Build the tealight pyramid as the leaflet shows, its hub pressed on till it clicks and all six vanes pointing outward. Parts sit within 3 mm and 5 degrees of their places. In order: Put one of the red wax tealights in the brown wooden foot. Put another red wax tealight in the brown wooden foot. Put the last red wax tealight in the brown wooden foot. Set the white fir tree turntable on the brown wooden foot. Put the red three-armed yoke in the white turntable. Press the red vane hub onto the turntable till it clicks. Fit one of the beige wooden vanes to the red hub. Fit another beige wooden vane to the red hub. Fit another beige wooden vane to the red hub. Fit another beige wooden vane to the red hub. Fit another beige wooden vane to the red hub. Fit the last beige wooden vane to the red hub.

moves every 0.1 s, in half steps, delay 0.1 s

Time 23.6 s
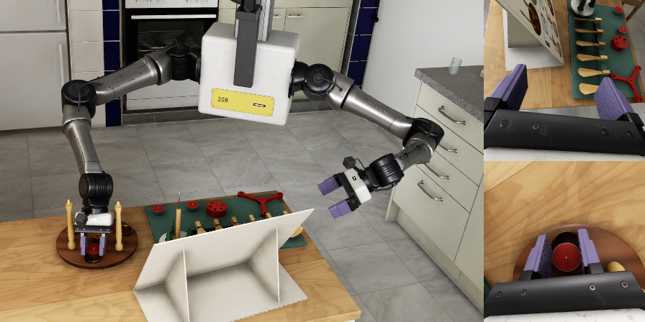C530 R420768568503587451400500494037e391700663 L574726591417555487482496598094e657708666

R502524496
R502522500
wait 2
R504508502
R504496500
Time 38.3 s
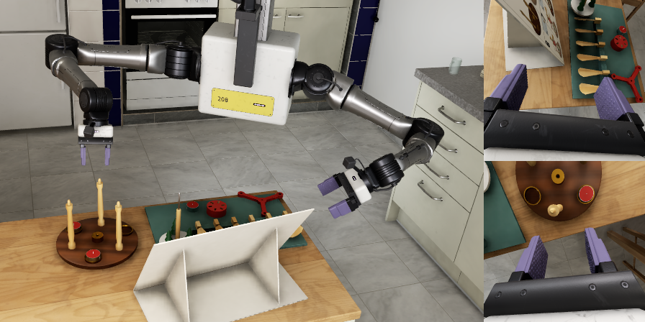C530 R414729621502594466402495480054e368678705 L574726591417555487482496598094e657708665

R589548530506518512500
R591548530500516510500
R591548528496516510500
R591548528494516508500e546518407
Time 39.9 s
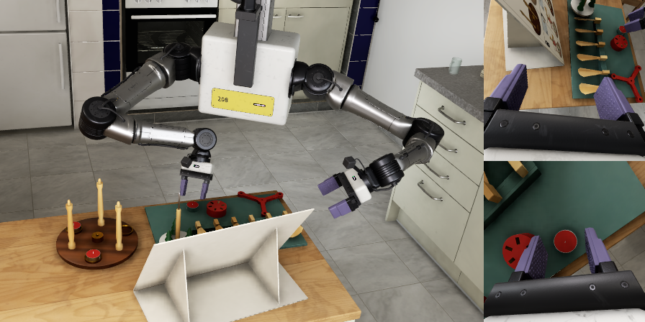C530 R481764641490586450402499518054e407706651 L574726591417555487482496598094e657708665

hold
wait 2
R498516488
R496532478498500500500
R496536482
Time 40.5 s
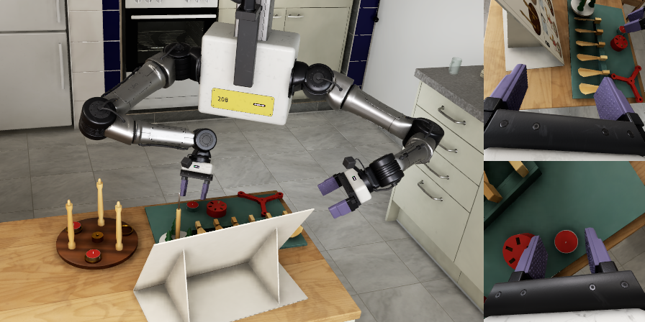C530 R481765640490586450402500518054e407707651 L574726591417555487482496598094e657708666

R498528494
R500516500
hold
hold
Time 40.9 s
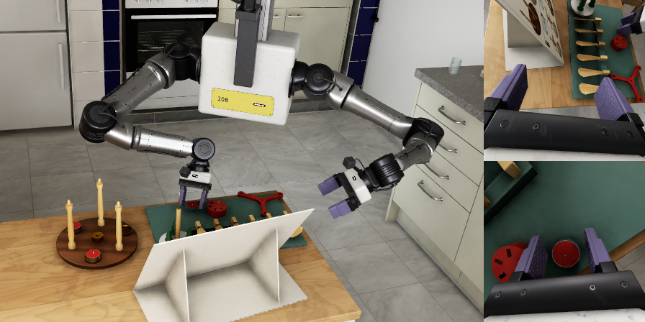C530 R481771638490586449402500518054e407710652 L574726591417555487482496598094e657708665

hold
hold
R500500500500500500479
hold
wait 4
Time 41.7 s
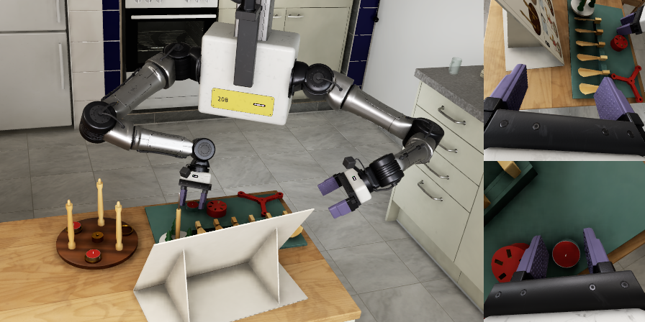C530 R481771638490586449402500518046e407710652 L574726591417555487482496598094e657708666

hold
hold
R500496500500500500495
R500478500
R494458496e492468496
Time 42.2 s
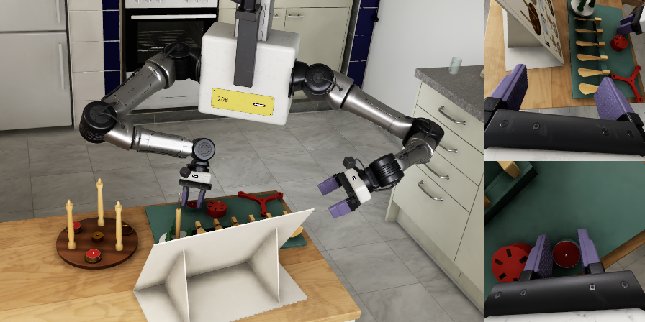C530 R481771638490586449402500518037e407710652 L574726591417555487482496598094e657708665

R467460475500502500500e466458513
R437474455500504500500e441456535
R419488442500506500500e431458547
R417494440500504500500e437460549
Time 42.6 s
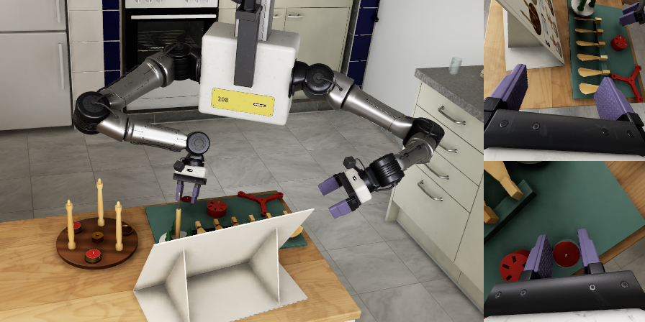C530 R474764633490586449402500520037e400703655 L574726591417555487482496598094e657708666

R417498440500504500500
R417498440500504500500
R417500440500506500500
R417498440e465478539
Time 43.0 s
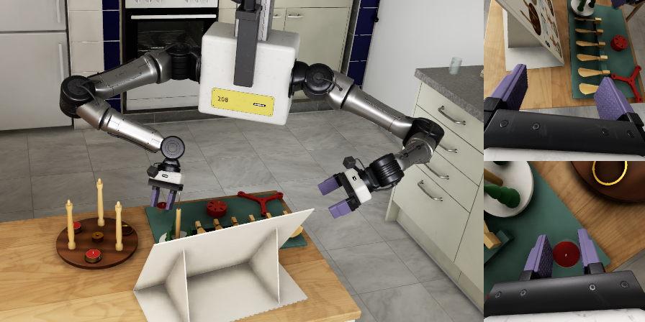C530 R457763621488586450403500523037e388696665 L574726591417555487482496598094e657708666

R421498442498504500500e473478531
R427498448498504500500
R447500461500504500500
R467500475
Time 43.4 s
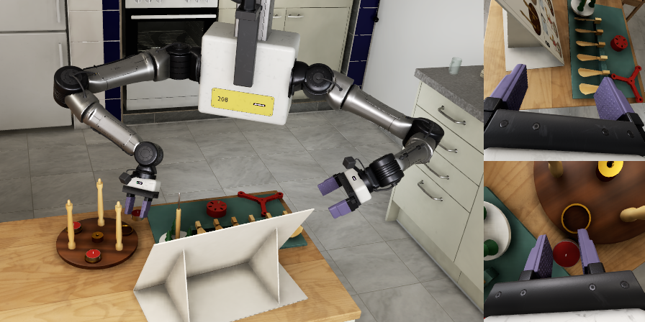C530 R440763609487585450403500526037e383692672 L574726591417555487482496598094e657708666

R484500488
hold
hold
hold
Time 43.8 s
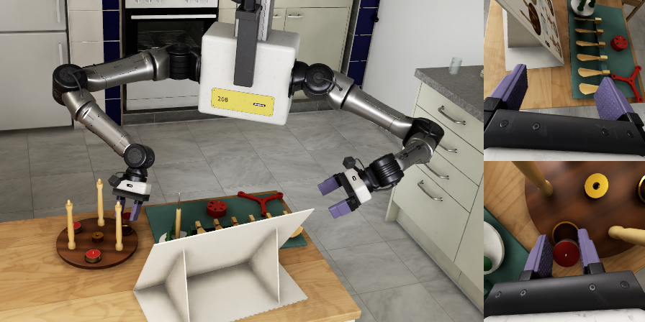C530 R436763605486586450404500527037e382692674 L574726591417555487482496598094e657708666

hold
R496508488
R493516476
R495520474
R494518480500502502500
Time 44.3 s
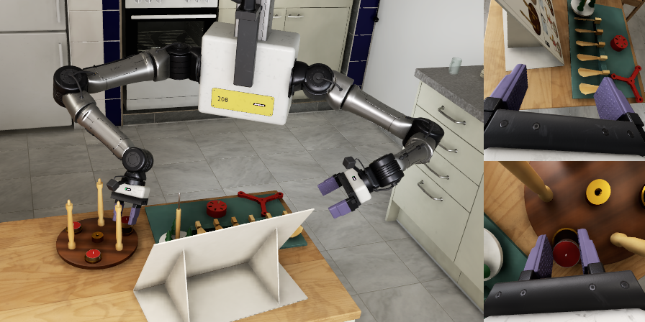C530 R435765602486586450404500527037e382692673 L574726591417555487482496598094e657708666

R496518490
R500518498500500500500
hold
R500504500
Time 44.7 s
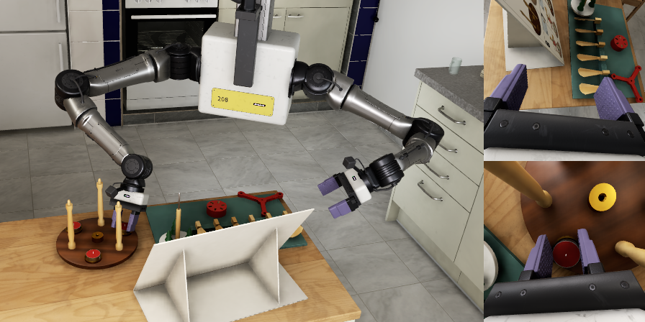C530 R434769600486586450404500527037e384695671 L574726591417555487482496598094e657708666

hold
hold
R500500502500500500517
hold
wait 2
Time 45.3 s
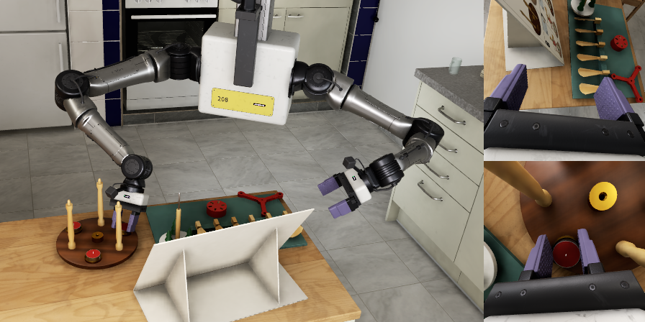C530 R434769600486586450404500527037e384695671 L574726591417555487482496598094e657708666

hold
hold
R500494498e502492496
R500472498e498480500
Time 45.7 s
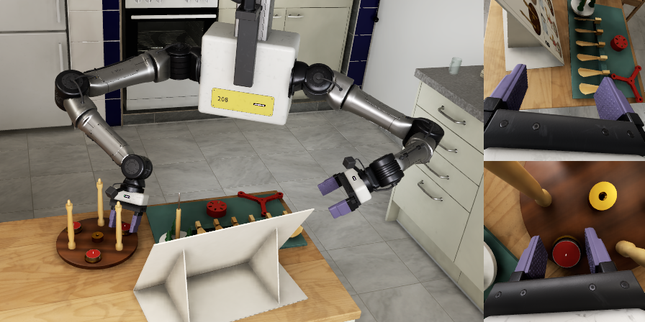C530 R434769600486586450404500527054e384695671 L574726591417555487482496598094e657708666

R504448500e494470504
R524434507500504500500e502468494
R554432513500508500500e517472476
R580444516498512500500e533480457
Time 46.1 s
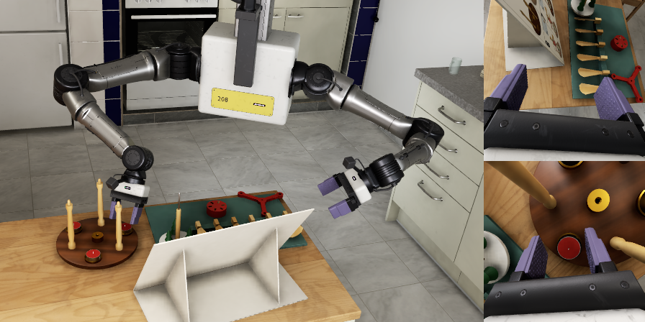C530 R436760601485586450404500528054e384690671 L574726591417555487482496598094e657708666

R594462520498514502500e547492443
R600474524498514502500e559500435
R602478524498514500500e571498432
R602482522498516500500
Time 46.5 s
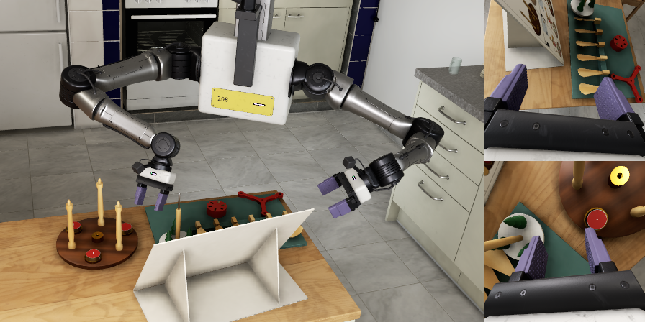C530 R455750605480585451407499537054e393687660 L574726591417555487482496598094e657708666

R602478520498516502500
R602478508498516502500
R590480494498516500500
R543486467498512500500e551492471
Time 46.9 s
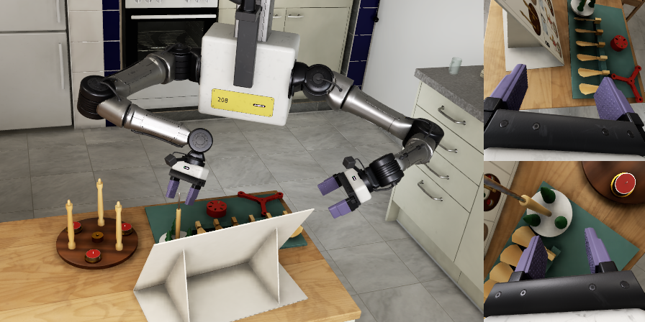C530 R476746609473584452412499548054e410688646 L574726591417555487482496598094e657708665

R495494446
R473498447
R479500464
R490500482
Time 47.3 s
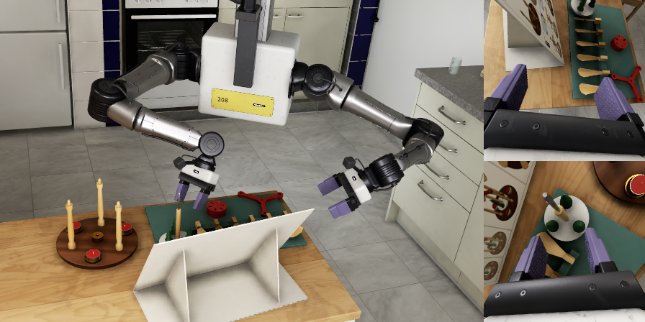C530 R479744600471583453415500552054e416687642 L574726591417555487482496598094e657708665

hold
hold
hold
R492504492500500500478
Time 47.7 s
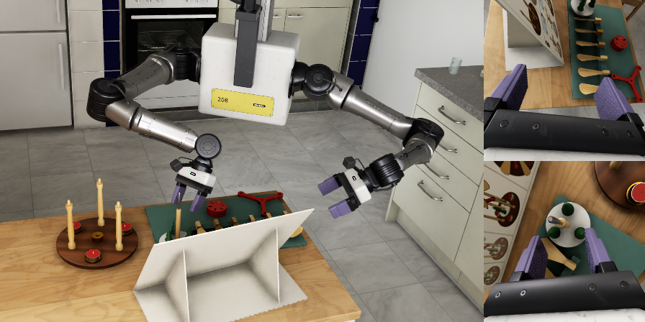C530 R478744597471583453415500552054e416687643 L574726591417555487482496598094e657708665

R486508480
R483510476
R485510476
R486508480
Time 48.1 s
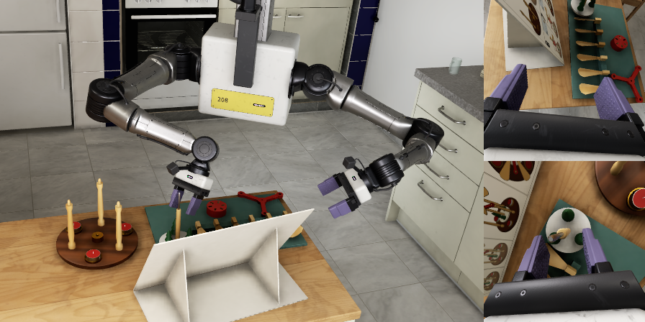C530 R476745594471583453415500552044e415688643 L574726591417555487482496598094e657708665

R488506484
R494504490
R498502496
hold
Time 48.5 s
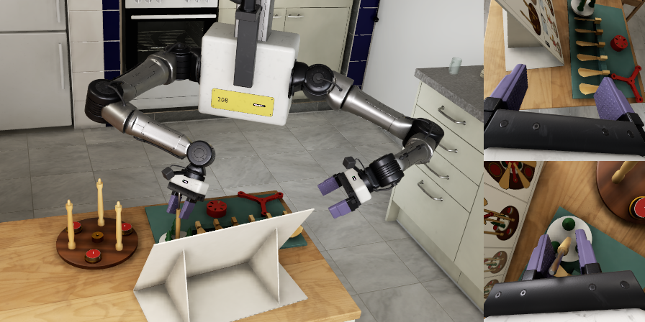C530 R474747591471583453415500552032e414689644 L574726591417555487482496598094e657708665

hold
R500498500500500500475
hold
R500500500
hold
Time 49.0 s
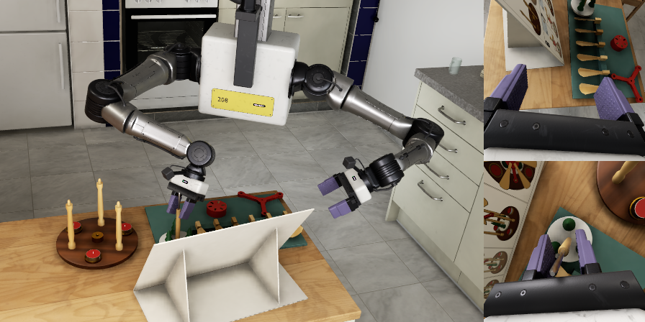C530 R474747591471583453415500552032e414688644 L574726591417555487482496598094e657708665

hold
hold
hold
hold
R500490500
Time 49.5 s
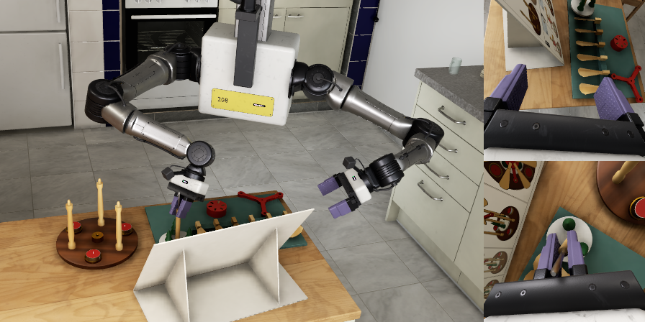C530 R474747591471583453415500552013e414689644 L574726591417555487482496598094e657708665

R500474500
R500448500
R500424500e498452502
R492410500500496500500e488440510
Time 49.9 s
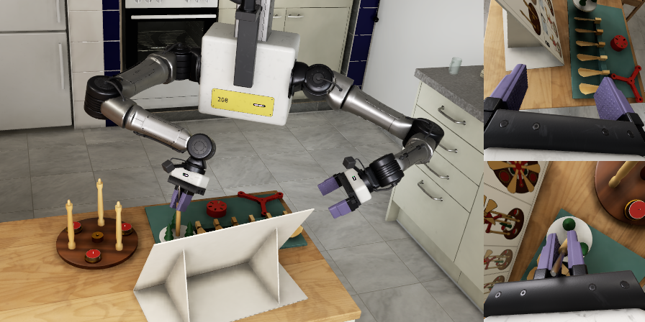C530 R474739591471583453415500552012e413686644 L574726591417555487482496598094e657708665

R476402497500486500500
R458408499500476500500
R446416499500468500500
R440430499500464500500
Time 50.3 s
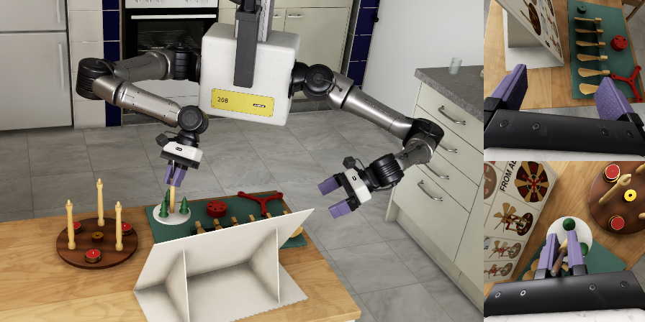C530 R468720591477583450409500541012e407674649 L574726591417555487482496598094e657708665

R438438499500464500500
R438442499500464500500
R438444497500464500500
R438446499500464500500e451486559
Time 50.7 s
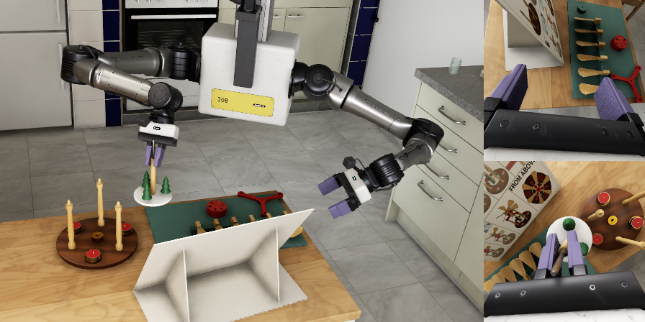C530 R455706590492583445401500515012e393669661 L574726591417555487482496598094e657708665

R440446499500462500500e455490557
R438446499500462500500e461494553
R438448499500464500500e467496549
R438446501500464500500
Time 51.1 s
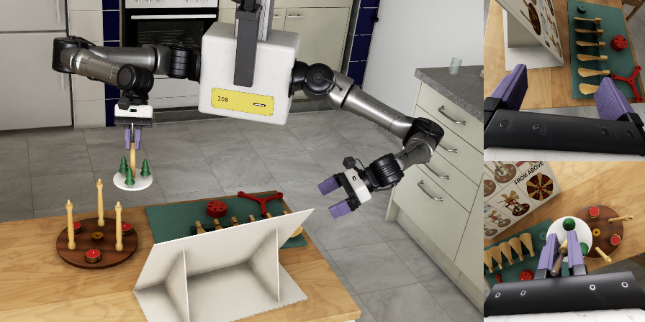C530 R442695590507583445401500488012e384667673 L574726591417555487482496598094e657708666

R440448501500462500500
R440458501500462500500
R438472501500464500500
R442502501500466500500
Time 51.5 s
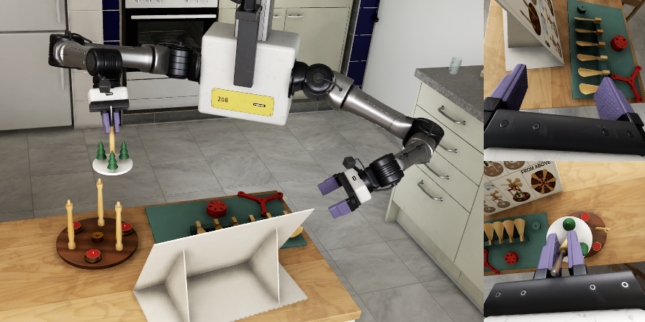C530 R429685590521583449408500462012e379667681 L574726591417555487482496598094e657708666

R448540501500468500500
R464574501500476502500
R480596502
R494606500500496500500e490534514
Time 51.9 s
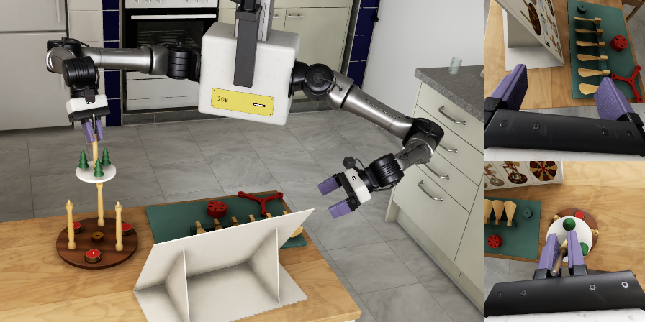C530 R419695591531583454417500444013e375673685 L574726591417555487482496598094e657708665

R500608500
R500606500
R500608502
R500602502
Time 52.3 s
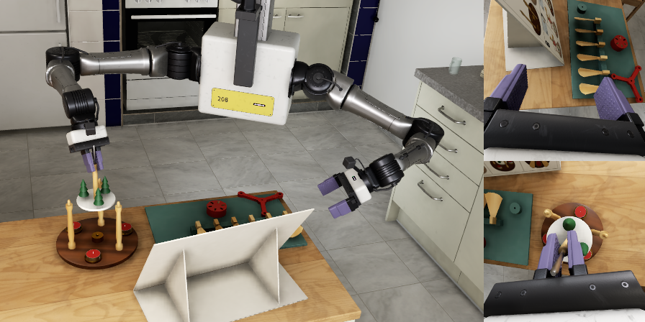C530 R419718590531583455417500444013e374681687 L574726591417555487482496598094e657708666

R500590500
R498570500
R500548500
R500528500
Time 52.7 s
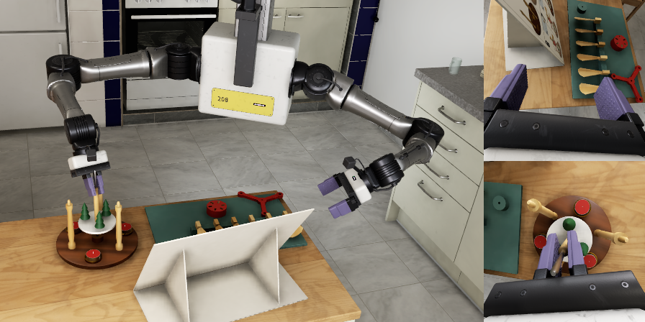C530 R419735591531583454417500444013e374689687 L574726591417555487482496598094e657708666

hold
hold
hold
R500510500
R500522500498500502500
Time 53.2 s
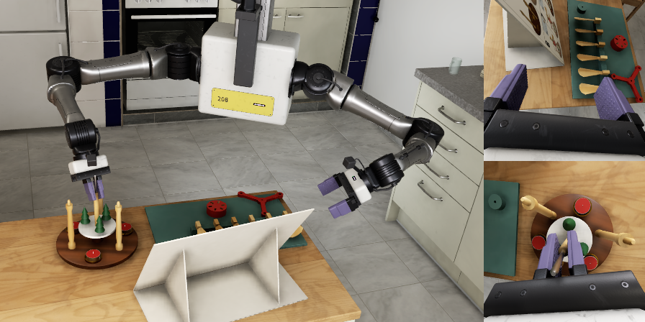C530 R419738591531583454417500444013e374690687 L574726591417555487482496598094e657708666

R500526500
R500522500
R500520500
R500518500e502502496
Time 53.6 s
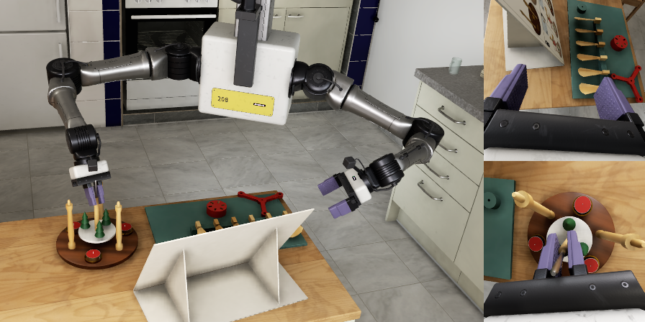C530 R419742590531583454417499444013e374692687 L574726591417555487482496598094e657708666

R500512500e500498500
Re500494498
hold
hold
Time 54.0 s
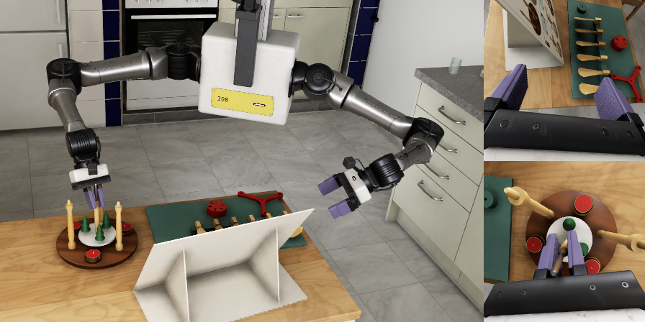C530 R419745590531583454417499444013e374692687 L574726591417555487482496598094e657708666

R500504500500500500522
hold
hold
hold
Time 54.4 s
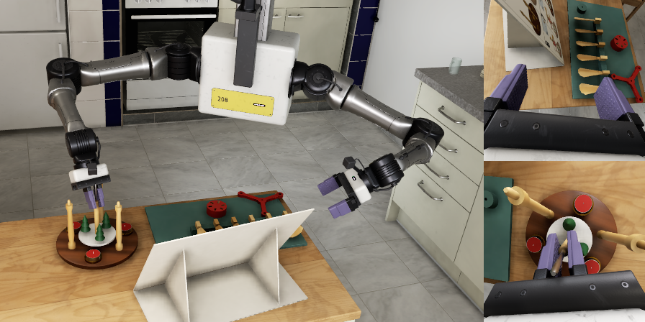C530 R419745591531583454417500444014e374692687 L574726591417555487482496598094e657708665

hold
hold
R500494500
R500468500
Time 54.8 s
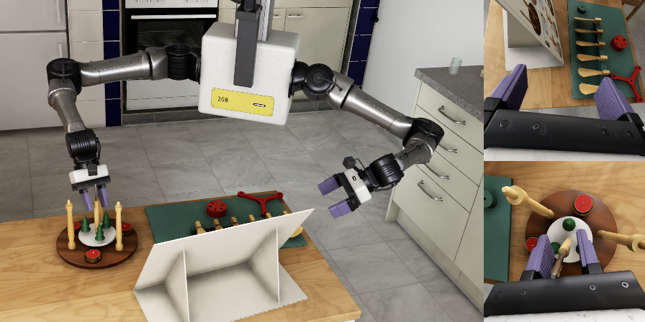C530 R419745590531583454417499444035e374692687 L574726591417555487482496598094e657708665

R500436500
R500410500
R504398502
R518398510500498500500
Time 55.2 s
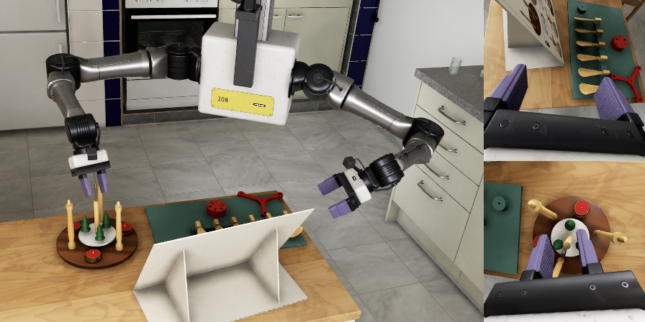C530 R419731591531583454417499444035e374688687 L574726591417555487482496598094e657708665

R536408521502496500500
R559440537502492500500
R579476550500488502500
R589512556500486502500e500494500
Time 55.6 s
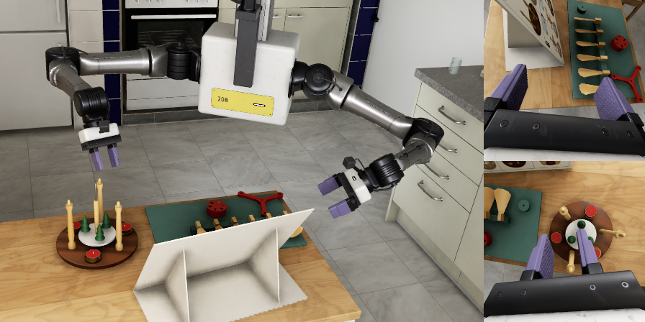C530 R428715596532583455420499440035e373682688 L574726591417555487482496598094e657708666

R591530556502488500500e502498494
R589538554502488500500
R587540554502488500500
R585542556502488500500
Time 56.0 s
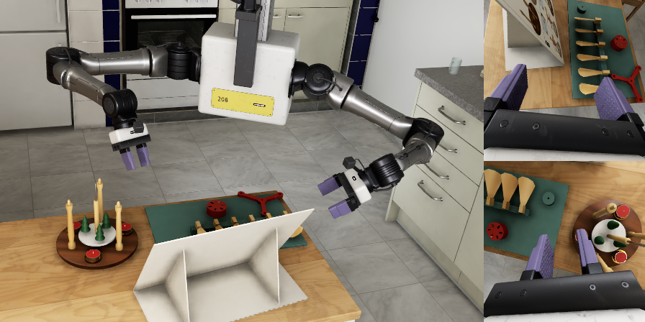C530 R447721608535584459425499433035e374681687 L574726591417555487482496598094e657708665

R585542556500488500500
R585540556500486500500
R587540554502486500500
R587542554502488500500e529518451
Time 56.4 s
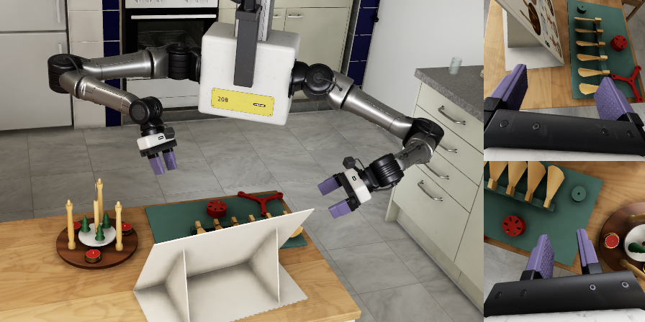C530 R465729620539584463432499427035e377685681 L574726591417555487482496598094e657708665

R587542554500488500500e535522447
R585540556500488500500e539528445
R587540556502488500500e549534439
R587540556502488500500
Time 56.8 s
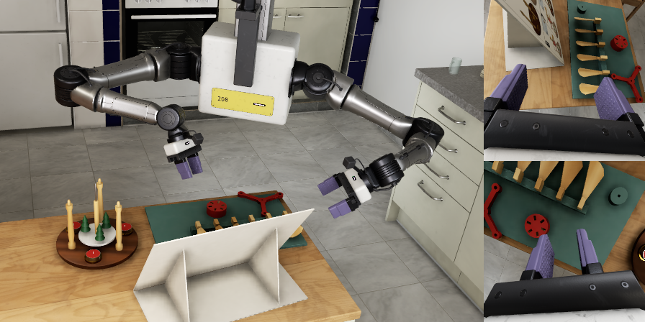C530 R483738631541585467439499421035e384690670 L574726591417555487482496598094e657708666

R587538554500488500500
R585542556500488500500
R585542556502488500500e577550444
R585540556502488500500e585550448
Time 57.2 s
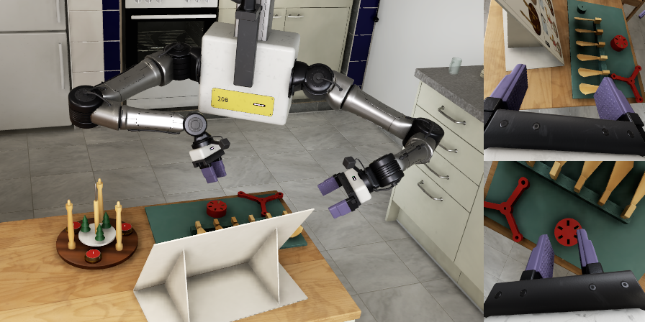C530 R502747643544585471446499416035e398700657 L574726591417555487482496598094e657708665

R585540554500488500500e591554454
R585542554500488500500
R583542554502488500500
R577542550502488500500
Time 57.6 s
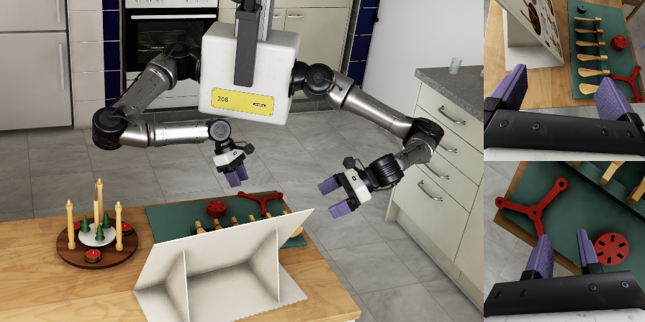C530 R520756655546585475453500412035e417712647 L574726591417555487482496598094e657708665

R565542541500490500500e578546488
R539540527
R516532512
R502520502
